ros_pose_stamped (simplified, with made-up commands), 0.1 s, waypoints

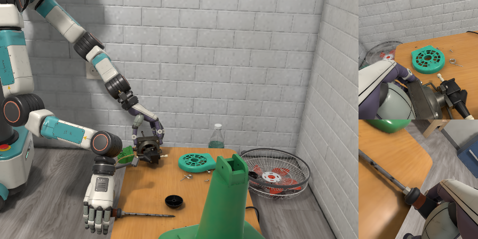R 429 -609 241, -7 1 -100, -17 -99 0, 44, tips 15 18 122, 21 77 123, 4 77 123, -13 77 120, -28 79 107. L 591 -307 331, -6 -47 -88, -100 -1 7, 72, tips 15 -5 123, 21 -92 122, 4 -92 123, -12 -91 120, -28 -85 106. Camera 435 -1469 951, 20 89 -41, 98 -20 4
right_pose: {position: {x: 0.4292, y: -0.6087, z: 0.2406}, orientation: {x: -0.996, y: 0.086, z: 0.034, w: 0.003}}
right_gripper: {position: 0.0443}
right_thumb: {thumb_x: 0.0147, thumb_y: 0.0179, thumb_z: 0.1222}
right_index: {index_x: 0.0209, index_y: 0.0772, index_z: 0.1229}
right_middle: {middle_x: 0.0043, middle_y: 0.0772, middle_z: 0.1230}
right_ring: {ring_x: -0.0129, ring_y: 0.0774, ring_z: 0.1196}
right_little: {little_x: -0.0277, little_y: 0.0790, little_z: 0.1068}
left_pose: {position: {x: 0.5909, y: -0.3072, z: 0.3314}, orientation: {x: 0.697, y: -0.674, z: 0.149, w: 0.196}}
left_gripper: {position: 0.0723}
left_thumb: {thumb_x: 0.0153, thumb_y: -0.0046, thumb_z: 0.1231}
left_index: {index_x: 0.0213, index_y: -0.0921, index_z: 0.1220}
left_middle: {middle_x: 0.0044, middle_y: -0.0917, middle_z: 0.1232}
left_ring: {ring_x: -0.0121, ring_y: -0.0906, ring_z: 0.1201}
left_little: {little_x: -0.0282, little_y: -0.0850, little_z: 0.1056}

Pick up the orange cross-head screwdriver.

right_pose: {position: {x: 0.4292, y: -0.6086, z: 0.2402}, orientation: {x: -0.996, y: 0.086, z: 0.038, w: 0.001}}
right_gripper: {position: 0.0444}
right_thumb: {thumb_x: 0.0148, thumb_y: 0.0179, thumb_z: 0.1223}
right_index: {index_x: 0.0208, index_y: 0.0774, index_z: 0.1229}
right_middle: {middle_x: 0.0034, middle_y: 0.0767, middle_z: 0.1223}
right_ring: {ring_x: -0.0128, ring_y: 0.0770, ring_z: 0.1195}
right_little: {little_x: -0.0275, little_y: 0.0785, little_z: 0.1071}
left_pose: {position: {x: 0.5902, y: -0.3059, z: 0.3297}, orientation: {x: 0.695, y: -0.676, z: 0.148, w: 0.193}}
left_gripper: {position: 0.0579}
left_thumb: {thumb_x: 0.0155, thumb_y: -0.0514, thumb_z: 0.1091}
left_index: {index_x: 0.0201, index_y: -0.0611, index_z: 0.1211}
left_middle: {middle_x: 0.0053, middle_y: -0.0753, middle_z: 0.1211}
left_ring: {ring_x: -0.0124, ring_y: -0.0840, ring_z: 0.1203}
left_little: {little_x: -0.0281, little_y: -0.0851, little_z: 0.1060}
